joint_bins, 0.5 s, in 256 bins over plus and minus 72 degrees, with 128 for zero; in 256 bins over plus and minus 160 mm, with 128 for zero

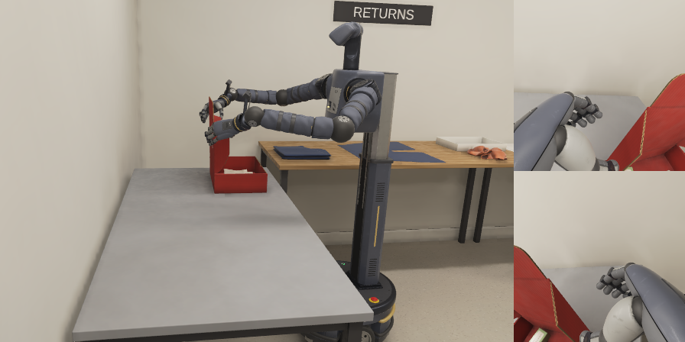R joints 57 60 -53 81 114 -43 20, 642 -279 266, 4 82 -57, 100 -5 0, 65, tips 15 7 124, 21 87 125, 4 87 125, -13 88 122, -28 90 109. L joints 60 51 -53 77 109 -46 21, 662 220 266, -3 -82 -57, -100 4 0, 66, tips 15 -7 124, 21 -88 126, 4 -87 125, -13 -88 122, -28 -90 109. Torso joints 732. Base. Camera 882 1978 586, -20 -95 -25, -98 20 3

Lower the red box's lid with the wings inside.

133 113 130 115 133 110 112 173 128 128 128 128 128 128 128 128 128 128 128 128 128 128 128 133 113 130 112 134 111 110 176 128 128 128 128 128 128 128 128 128 128 128 128 128 128 128 128 128 128 128
